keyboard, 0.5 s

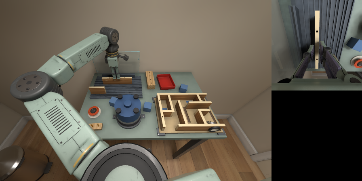R -125 455 533, 0 100 0, 2 0 -100, 16. Base. Head -14 49. Camera 542, 0 75 66, 100 0 0

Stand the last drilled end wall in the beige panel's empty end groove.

> f21
